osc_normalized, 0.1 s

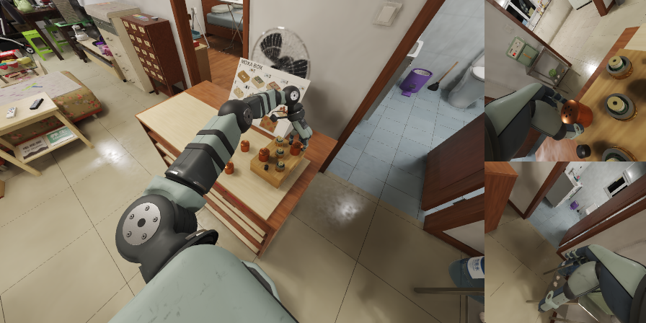R 345 -460 287, 1 0 -100, 100 -4 1, 81, tips 13 -10 103, 18 89 104, 3 90 105, -11 90 102. L 611 202 124, 1 0 -100, 7 100 1, 29, tips 13 -11 104, 12 -68 105, 5 -37 56, -8 -36 49. Base. Head 43 52. Camera 110 51 617, 45 42 -79, 68 -73 0

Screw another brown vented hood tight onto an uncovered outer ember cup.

[0.000, 0.000, 0.000, 0.000, 0.000, 0.000, -1.00, 0.000, 0.000, 0.000, 0.000, 0.000, 0.000, 0.000, 0.000, 0.000, 0.000, 0.000, 0.000, 0.001, -0.004, 0.022, 0.001, 0.003, 0.187, 0.10, 0.000, 0.000, 0.000, 0.000, 0.000, 0.000, 0.000, 0.000, 0.021, 0.000, 0.003, 0.013, 0.000, 0.000, 0.000, 0.000, 0.000]
